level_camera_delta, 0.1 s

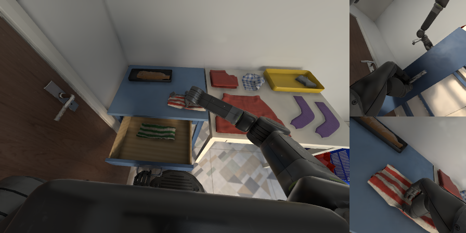R 74 588 476, -5 100 1, 8 -1 100, 15, tips 15 32 124, 21 62 125, 4 63 125, -13 57 122, -27 59 109. L -138 685 84, 6 45 89, -5 89 -45, 0, tips 15 -41 124, 20 -51 126, 4 -46 123, -13 -50 123, -28 -54 108. Base. Head 5 55. Camera 1374, 0 84 54, 100 0 0

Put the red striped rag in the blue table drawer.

R499502485499500500501t500500500i500500500m500500500r500500500l500500500 L500499498500500499500t502471486i499521490m501508495r500502499l501503499 B500500500
